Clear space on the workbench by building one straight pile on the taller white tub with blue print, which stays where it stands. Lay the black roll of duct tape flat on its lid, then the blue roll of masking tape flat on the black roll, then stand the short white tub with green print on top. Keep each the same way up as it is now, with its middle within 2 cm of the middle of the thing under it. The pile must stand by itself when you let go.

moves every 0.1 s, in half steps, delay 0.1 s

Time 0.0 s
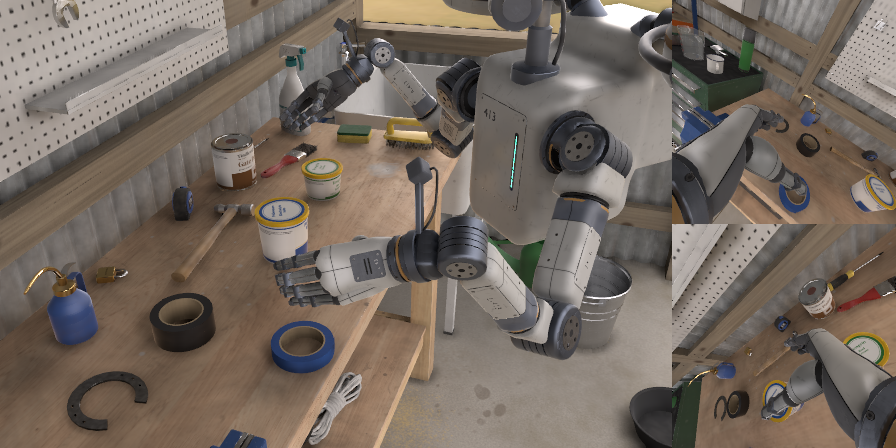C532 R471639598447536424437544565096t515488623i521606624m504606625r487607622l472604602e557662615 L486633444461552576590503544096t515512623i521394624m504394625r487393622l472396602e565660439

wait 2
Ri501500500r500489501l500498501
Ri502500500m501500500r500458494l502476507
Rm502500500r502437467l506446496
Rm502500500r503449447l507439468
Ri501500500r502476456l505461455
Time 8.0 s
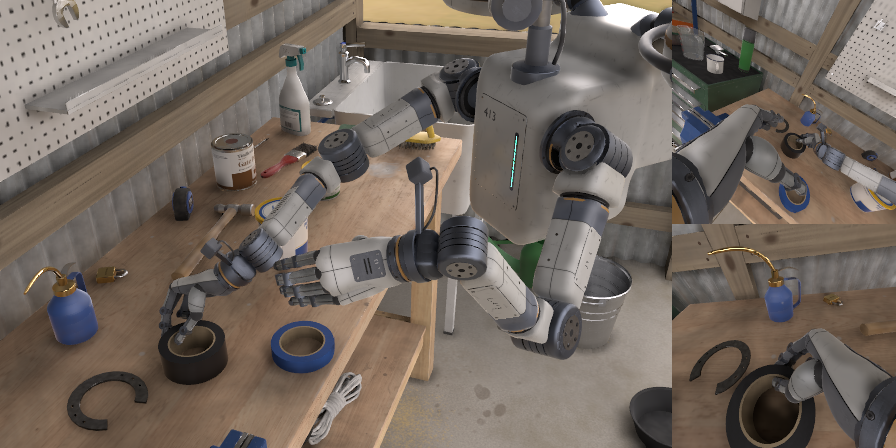C532 R416695482462574445419502559011t514530624i522555625m507557625r490540563l479539557e494640545 L486633444461552576590503544096t515512623i521394624m504394625r487393622l472396602e565660439

R498464500t505537483r500500497l500500498e484472514
R500442502i495482492r500500497l500500498e475452523
R503430510e472448533
R511420525498502500500t509538483m499483491r500501497l500501498
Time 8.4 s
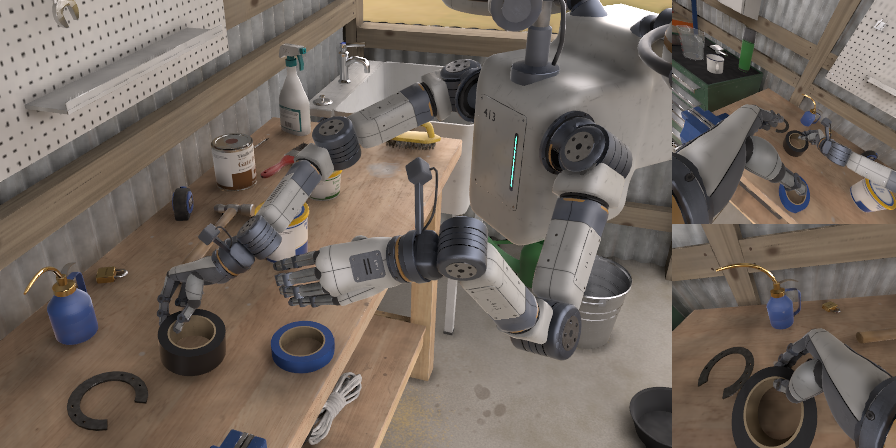C532 R416686482462574445419502559012t511529624i520554625m506557624r490540559l479539554e491635548 L486633444461552576590503544096t515512623i521394624m504394625r487393622l472396602e565660439

R519418544498504500500i501481491l500501498
R527430565
R533448584500504498500t509539482m501486493r500501499l500501499
R537466595500504498500
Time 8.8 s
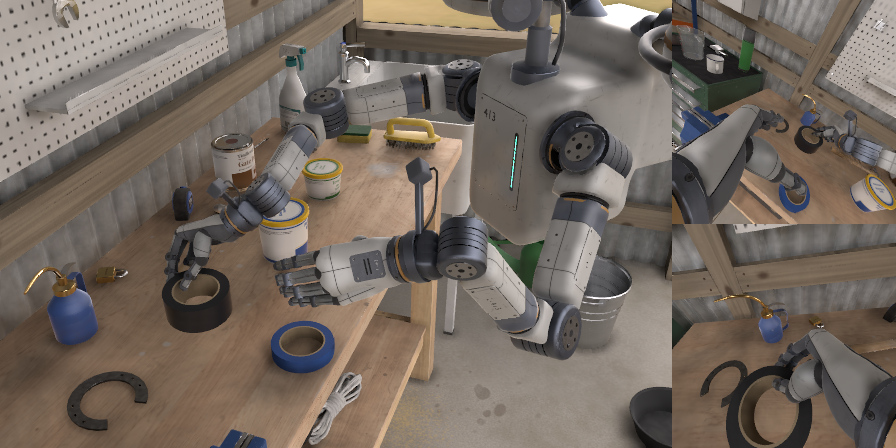C532 R421671494460574446421502561011t513528624i522554625m504556624r490541557l479540552e486625563 L486633444461552576590503544096t515512623i521394624m504394625r487393622l472396602e565660439

R541476599498504498500
R541482597i497482491r499501499l500501499
R539482597500504500500
R539482599500504500500
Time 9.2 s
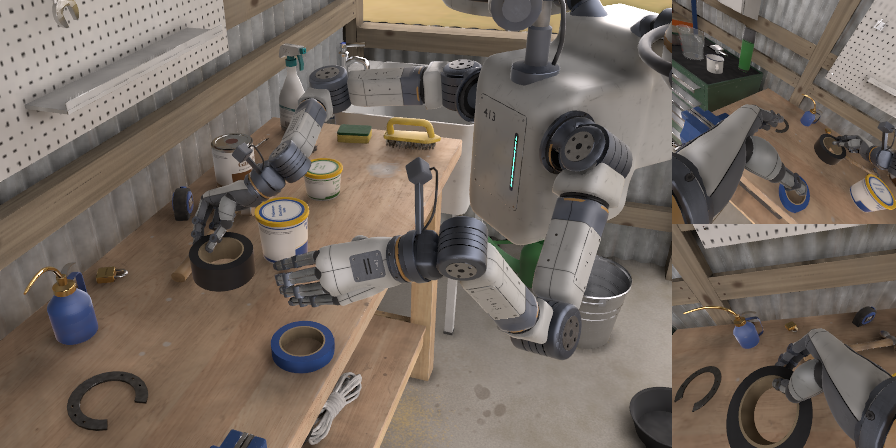C532 R430666515459574447423502563011t513528624i520554625m503556624r490542556l478542551e488621586 L486633444461552576590503544096t515512623i521394624m504394625r487393622l472396602e565660439

R539482599500504500500
R541480601500504500500i501480490r500501500
R539480599500504498500
R539480599498504498500
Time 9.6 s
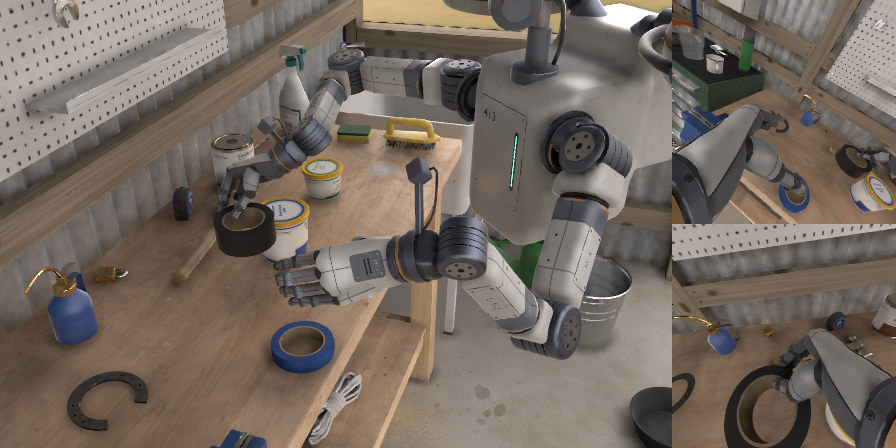C532 R439662537457574449425502566011t514528624i522554625m503555624r490542556l478542551e497619606 L486633444461552576590503544096t515512623i521394624m504394625r487393622l472396602e565660439

R539480599498504500500t506539482i496483492
R539484597500504500500
R536492591
R532504576500502500500
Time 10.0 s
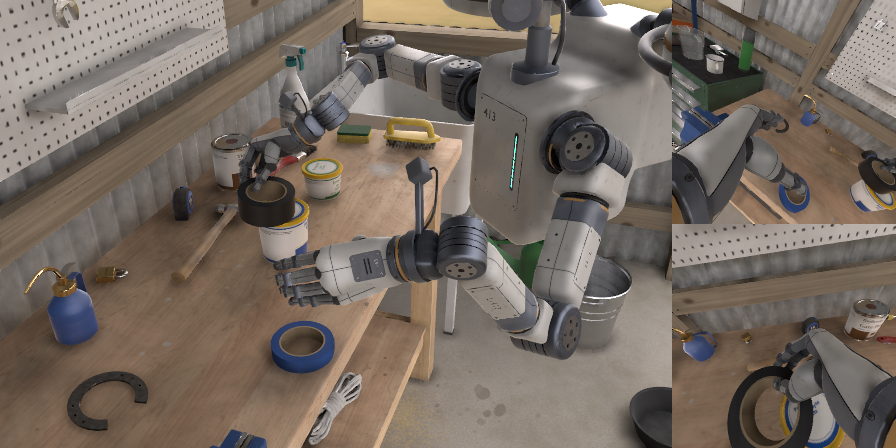C532 R447659558456574450427502568011t513528624i525553625m503556624r490543556l478542551e515616624 L486633444461552576590503544096t515512623i521394624m504394625r487393622l472396602e565660439

R525514561
R516526538
R508528519t509539482
R503520506500502498500
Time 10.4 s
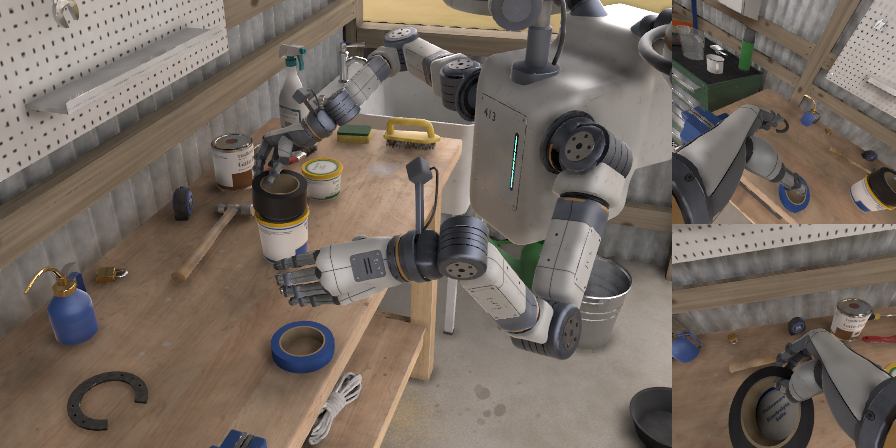C532 R451663569455574450427502568011t512528624i525553625m503556624r490543556l478542551e529615631 L486633444461552576590503544096t515512623i521394624m504394625r487393622l472396602e565660439

hold
hold
hold
R498500502496500498500
